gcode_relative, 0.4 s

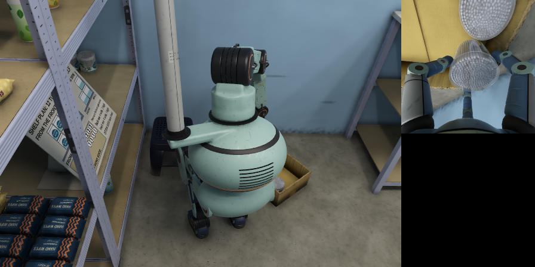R 346 -338 131, 9 -8 -99, 100 -1 9, 80, tips 0 -40 146, 49 27 147, -42 22 146. Base. Camera -859 381 1393, 71 -24 -66, -30 -95 2

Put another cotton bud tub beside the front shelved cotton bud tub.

G91 G1 X-1.0 Y-0.4 Z84.9 A0.0 B0.0 C0.0 S64.7
